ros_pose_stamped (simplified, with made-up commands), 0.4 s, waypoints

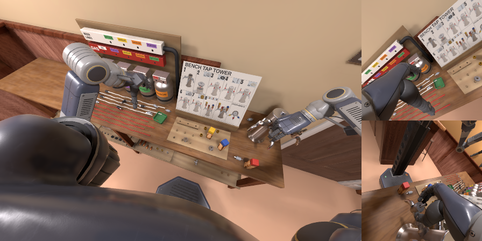R 478 -327 977, 0 0 -100, -60 80 0, 28, tips 14 23 124, 23 67 125, 6 66 125, -10 43 56, -22 41 51. L 382 295 1131, 0 0 -100, -100 0 0, 96, tips 15 12 123, 21 -106 124, 4 -106 125, -13 -107 122, -28 -104 102. Base. Camera 99 23 1504, 50 18 -85, 33 -94 0
right_pose: {position: {x: 0.4776, y: -0.3270, z: 0.9772}, orientation: {x: 0.317, y: -0.948, z: 0.002, w: 0.002}}
right_gripper: {position: 0.0283}
right_thumb: {thumb_x: 0.0144, thumb_y: 0.0235, thumb_z: 0.1241}
right_index: {index_x: 0.0233, index_y: 0.0671, index_z: 0.1250}
right_middle: {middle_x: 0.0065, middle_y: 0.0664, middle_z: 0.1252}
right_ring: {ring_x: -0.0100, ring_y: 0.0428, ring_z: 0.0560}
right_little: {little_x: -0.0217, little_y: 0.0414, little_z: 0.0508}
left_pose: {position: {x: 0.3819, y: 0.2948, z: 1.1308}, orientation: {x: 0.707, y: -0.707, z: 0.000, w: 0.001}}
left_gripper: {position: 0.0960}
left_thumb: {thumb_x: 0.0150, thumb_y: 0.0120, thumb_z: 0.1231}
left_index: {index_x: 0.0211, index_y: -0.1057, index_z: 0.1242}
left_middle: {middle_x: 0.0040, middle_y: -0.1062, middle_z: 0.1253}
left_ring: {ring_x: -0.0125, ring_y: -0.1069, ring_z: 0.1215}
left_little: {little_x: -0.0281, little_y: -0.1044, little_z: 0.1022}
base: {forward: 0.0000, left: 0.0000, turn_left: 0.000}

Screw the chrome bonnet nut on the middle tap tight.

right_pose: {position: {x: 0.4775, y: -0.3274, z: 0.9772}, orientation: {x: 0.317, y: -0.948, z: 0.002, w: 0.002}}
right_gripper: {position: 0.0418}
right_thumb: {thumb_x: 0.0153, thumb_y: 0.0183, thumb_z: 0.1242}
right_index: {index_x: 0.0233, index_y: 0.0746, index_z: 0.1250}
right_middle: {middle_x: 0.0065, middle_y: 0.0750, middle_z: 0.1252}
right_ring: {ring_x: -0.0099, ring_y: 0.0404, ring_z: 0.0622}
right_little: {little_x: -0.0208, little_y: 0.0392, little_z: 0.0570}
left_pose: {position: {x: 0.3820, y: 0.2947, z: 1.1307}, orientation: {x: 0.707, y: -0.707, z: -0.001, w: 0.001}}
base: {forward: 0.0000, left: 0.0002, turn_left: 0.000}
